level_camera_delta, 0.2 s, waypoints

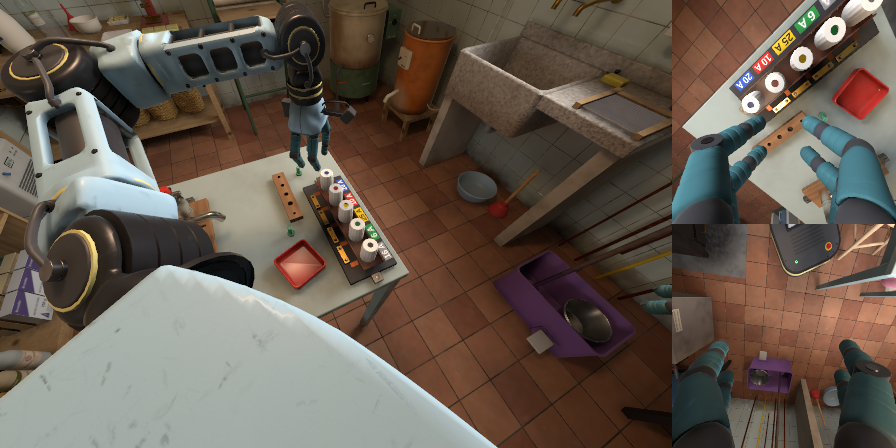R 455 292 20, 0 100 0, -54 0 84, 112, tips 19 -66 131, 19 66 131, -19 66 131, -19 -66 131. L -53 348 411, 0 100 1, -28 1 -96, 37, tips 19 26 131, 19 -27 131, -19 -27 131, -19 27 131. Base. Head 35 57. Camera 547, 0 84 54, 100 0 0

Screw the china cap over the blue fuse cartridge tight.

R500500500 L496485488499484501501i500500500m500500500r500500500 B500500500
